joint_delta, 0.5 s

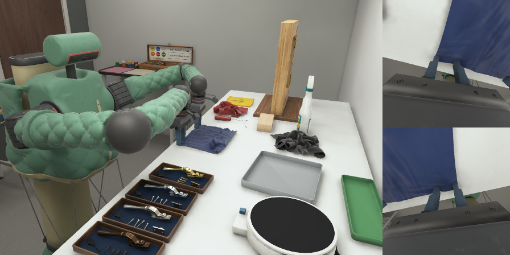R joints 103 11 -92 120 -79 84 -74, 484 176 13, 0 0 -100, 4 -100 0, 32. L joints 118 82 -108 141 100 -94 67, 472 376 13, 0 0 -100, 15 -99 0, 36. Torso joints 458. Base. Camera 1042 -834 558, -41 82 -39, 89 45 0

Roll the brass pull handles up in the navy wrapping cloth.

R499494499496499500501491 L497494500501499505506490 B500500500
